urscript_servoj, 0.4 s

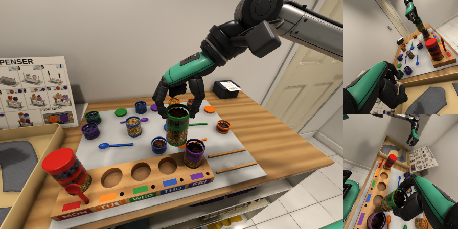R joints 116 64 -83 123 116 -69 -8, 386 -105 244, -1 0 -100, 34 94 0, 48, tips 15 15 124, 25 78 125, 6 79 125, -10 43 56, -22 42 51. L joints 68 74 -38 79 124 -89 -61, 493 389 211, 8 -23 -97, -35 90 -24, 10, tips 18 -29 106, 18 -65 108, 6 -43 74, -10 -40 66, -21 -39 60. Torso joints 235. Base. Head -14 31. Camera 147 -22 439, 75 -21 -62, -24 -97 3
servoj([2.0182, 1.1216, -1.4412, 2.1422, 2.0215, -1.2034, -0.1475]) # right
rq_move(127) # right
set_thumb([0.015, 0.015, 0.124]) # right
set_index([0.025, 0.078, 0.125]) # right
set_middle([0.006, 0.079, 0.125]) # right
set_ring([-0.010, 0.043, 0.056]) # right
set_little([-0.022, 0.042, 0.051]) # right
servoj([1.1843, 1.2881, -0.6576, 1.3704, 2.1596, -1.5541, -1.0717]) # left
rq_move(229) # left
set_thumb([0.018, -0.029, 0.106]) # left
set_index([0.018, -0.065, 0.108]) # left
set_middle([0.006, -0.043, 0.074]) # left
set_ring([-0.010, -0.040, 0.066]) # left
set_little([-0.021, -0.039, 0.060]) # left
set_torso([0.235])
set_base([0.000, 0.000, 0.0000])
set_head([-0.2488, 0.5438])

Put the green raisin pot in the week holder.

servoj([2.0030, 0.8828, -1.5278, 2.1679, 1.8794, -1.0352, 0.0265]) # right
rq_move(167) # right
set_thumb([0.021, 0.067, 0.103]) # right
set_index([0.021, 0.050, 0.118]) # right
set_middle([0.005, 0.052, 0.116]) # right
set_ring([-0.010, 0.044, 0.056]) # right
set_little([-0.021, 0.042, 0.051]) # right
servoj([1.1870, 1.2881, -0.6565, 1.3711, 2.1598, -1.5556, -1.0691]) # left
set_torso([0.234])
set_base([0.000, 0.000, 0.0002])
set_head([-0.2465, 0.5438])
